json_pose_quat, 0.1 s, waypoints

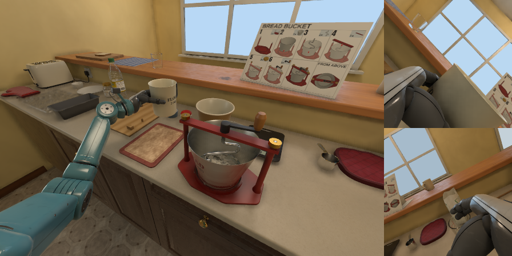R 361 -570 263, 49 79 -37, 85 -52 0, 96, tips 15 -18 119, 21 112 120, 4 113 122. L 672 390 208, 50 -86 1, -86 -50 1, 96, tips 13 12 123, 22 -108 123, 4 -104 125. Base. Head 23 34. Camera 160 36 455, 76 33 -56, 40 -92 0
{"right": {"position": [0.361, -0.570, 0.263], "rotation": [0.273, -0.722, -0.406, -0.490], "gripper": 0.096, "thumb": [0.015, -0.018, 0.119], "index": [0.021, 0.112, 0.120], "middle": [0.004, 0.113, 0.122]}, "left": {"position": [0.672, 0.390, 0.208], "rotation": [0.358, 0.613, -0.348, 0.613], "gripper": 0.096, "thumb": [0.013, 0.012, 0.123], "index": [0.022, -0.108, 0.123], "middle": [0.004, -0.104, 0.125]}, "base": [0.000, 0.000, 0.000], "head": [0.410, 0.589]}

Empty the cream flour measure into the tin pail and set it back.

{"right": {"position": [0.360, -0.570, 0.262], "thumb": [0.015, -0.019, 0.119], "index": [0.021, 0.113, 0.120], "middle": [0.004, 0.112, 0.122]}, "left": {"position": [0.671, 0.389, 0.161], "rotation": [0.366, 0.611, -0.354, 0.606], "gripper": 0.087, "thumb": [0.017, -0.037, 0.125], "index": [0.020, -0.075, 0.129], "middle": [0.005, -0.088, 0.126]}, "base": [0.000, -0.001, 0.000], "head": [0.408, 0.589]}
